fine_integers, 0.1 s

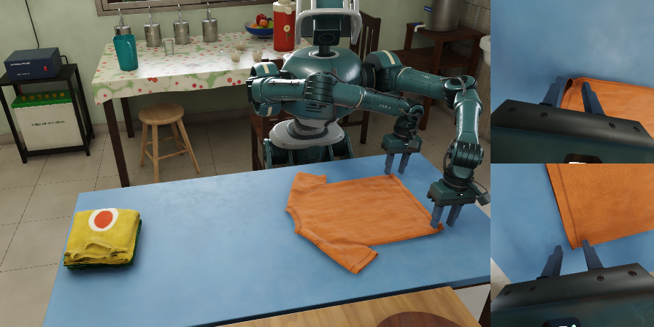R 330 147 830, 0 -10 -100, 0 -100 10, 38. L 603 143 830, 0 -8 -100, 0 -100 8, 38. Base. Camera 1388 -523 1578, -84 15 -52, 19 98 -4
33008,14732,82963,30449,19,56,3824,60286,14331,83027,30649,21,-42,3807,0,0,0

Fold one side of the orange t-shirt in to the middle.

32959,15800,83295,30989,15,108,3824,60339,15336,83404,31234,20,3,3807,-1,8,0
